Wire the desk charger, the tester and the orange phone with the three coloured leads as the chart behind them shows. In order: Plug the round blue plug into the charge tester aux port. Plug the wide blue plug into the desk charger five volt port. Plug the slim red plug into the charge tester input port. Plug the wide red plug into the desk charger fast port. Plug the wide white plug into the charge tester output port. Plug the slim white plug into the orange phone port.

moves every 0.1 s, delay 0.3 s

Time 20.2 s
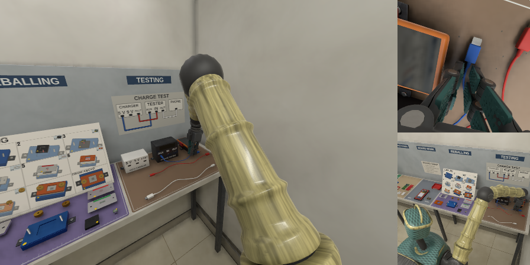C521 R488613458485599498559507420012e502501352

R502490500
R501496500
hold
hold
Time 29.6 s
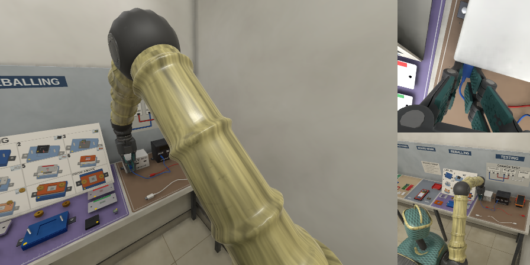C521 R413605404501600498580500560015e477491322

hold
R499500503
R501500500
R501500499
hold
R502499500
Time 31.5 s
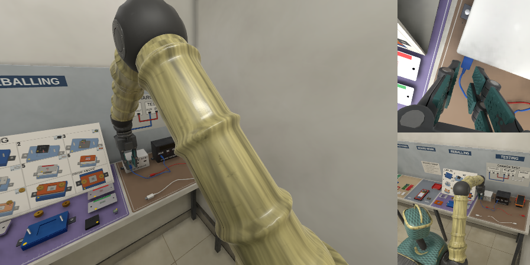C521 R417599403500600500570500571024e486485321

R520501503500472500500
R519500503500472500500
R519499503500472499500
R519499503500472499500
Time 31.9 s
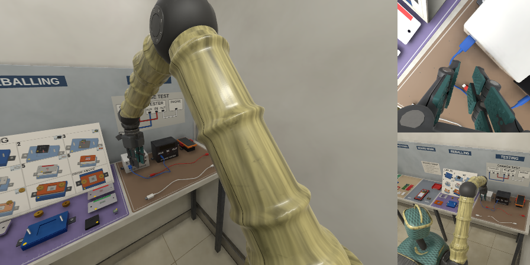C521 R427598404499600500530500595024e499482327

R520500503500472500500
R520502503499472500500
R520504503499472500500
R516511502500473500500
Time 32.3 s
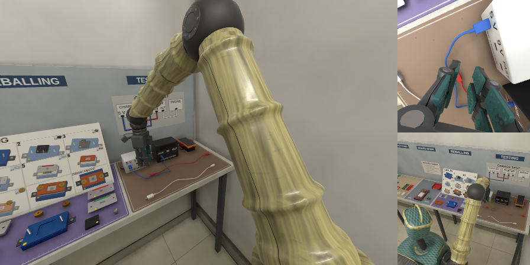C521 R434597406500600501493499600024e512482334

R513517502500474500500
R507520501500481500500
R503518500500490500500
R500510499
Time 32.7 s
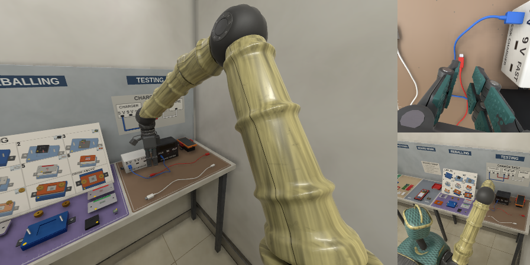C521 R442602407500600500449500586024e524485342

R500503500
R501500500500500500500
R500500500
R500500500
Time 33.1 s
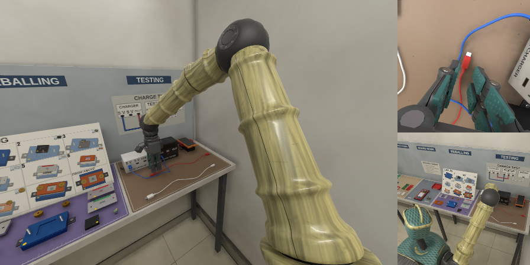C521 R443607407500600500441500581024e525487344

R503502504
R508505509500499500500
R509508511
R506510508
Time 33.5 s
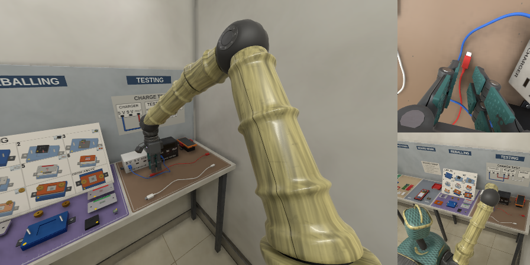C521 R444607408500600500441500581024e525487345

R503512504
R501512500
R501508497
R501503495
